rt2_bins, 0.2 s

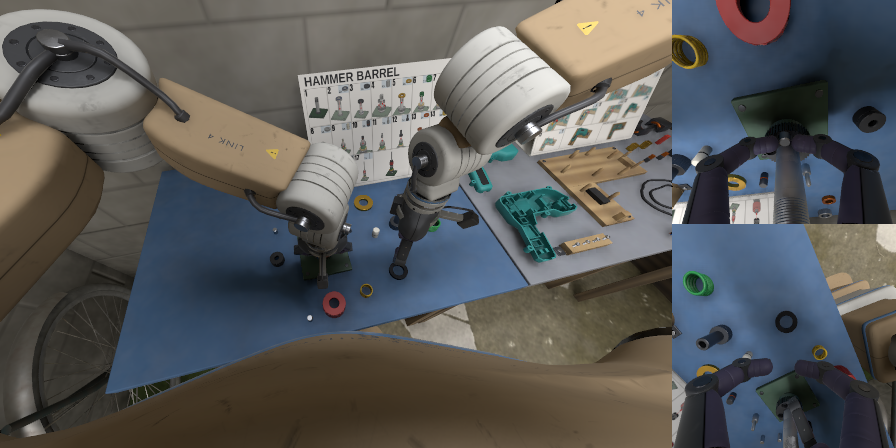R 282 -159 119, 0 0 -100, -91 41 0, 22, tips 0 -20 130, 0 19 131. L 317 -5 45, 24 -1 -97, 4 100 0, 13, tips 0 16 130, 0 -13 130. Base. Head -6 57. Camera 89 -9 528, 53 -5 -85, -10 -99 0

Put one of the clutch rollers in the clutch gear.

0 128 128 128 128 128 128 211 128 128 128 128 128 128 128 128 128 128 128 128 218 128 128 128 128 127 128 128 128 128 128 128
